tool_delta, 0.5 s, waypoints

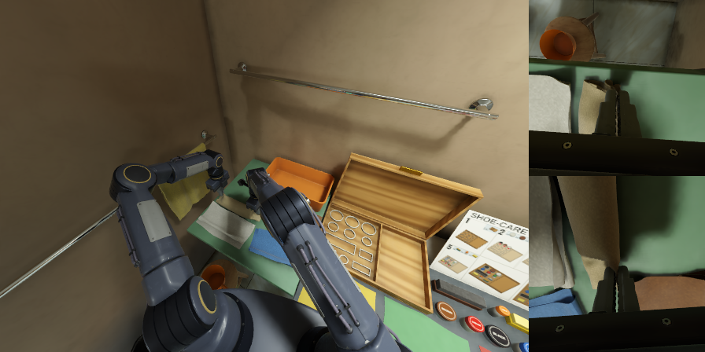R -27 698 463, 0 100 0, 50 0 87, 3. L -219 699 572, 0 100 -1, 50 1 87, 2. Base. Head 15 45. Camera 736, 0 71 70, 100 0 0

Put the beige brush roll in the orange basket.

R499499488500500500498 L501499488500500500498 B500500500 E501500
